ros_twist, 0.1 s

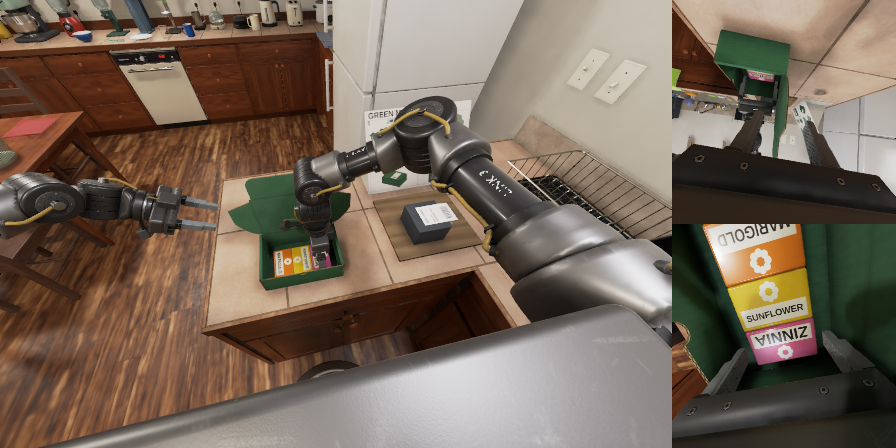R 489 -39 38, 0 0 -100, 100 1 0, 103. L 561 226 191, 5 -85 -53, 100 1 7, 56. Head -12 52. Camera 125 -15 643, 60 -13 -79, -21 -98 0

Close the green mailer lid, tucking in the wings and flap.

right_twist: {linear: {x: -0.020, y: -0.013, z: 0.218}, angular: {x: 0.01, y: -0.02, z: 0.00}}
right_gripper: {position: 0.070}
left_twist: {linear: {x: 0.002, y: -0.025, z: 0.003}, angular: {x: 0.00, y: 0.00, z: 0.00}}
left_gripper: {position: 0.056}
head: {pan: 0.00, tilt: 0.00}
